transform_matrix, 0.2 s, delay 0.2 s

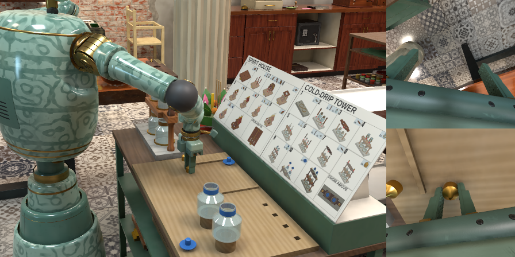R 329 -389 793, 1 1 -100, -37 -93 -2, 26. L 375 397 1064, 0 0 -100, -43 90 0, 110. Base. Camera -728 -1352 1520, 69 62 -37, 68 -74 2
right matrix: 0.927 -0.374 0.009 0.329 -0.374 -0.927 0.014 -0.389 0.003 -0.016 -1.000 0.793; gripper: 0.026
left matrix: -0.904 -0.427 0.001 0.375 -0.427 0.904 -0.001 0.397 -0.001 -0.001 -1.000 1.064; gripper: 0.110
base: 0.000 0.000 0.000

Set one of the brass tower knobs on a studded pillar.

right matrix: 0.931 -0.366 0.008 0.330 -0.366 -0.931 0.014 -0.388 0.002 -0.016 -1.000 0.815; gripper: 0.015
